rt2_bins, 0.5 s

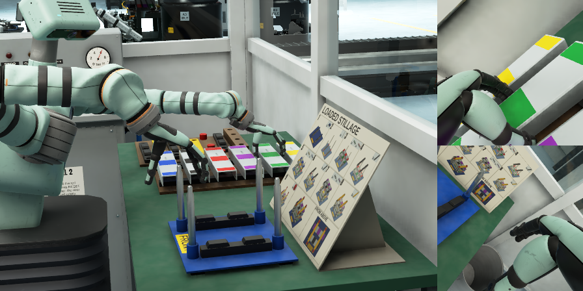R 335 -445 245, -1 0 -100, 100 0 -1, 81, tips 13 -10 103, 18 89 104, 3 90 105. L 686 328 50, 14 -14 -98, -99 -1 -14, 63, tips 12 -1 105, 18 -77 105, 4 -77 105. Base. Camera 227 -1733 648, 14 96 -26, 99 -15 -3

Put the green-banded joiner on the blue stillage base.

0 128 128 128 128 128 128 0 128 128 128 128 128 128 128 128 128 128 128 126 128 128 128 77 128 125 128 128 132 128 128 132 128 128 128 128
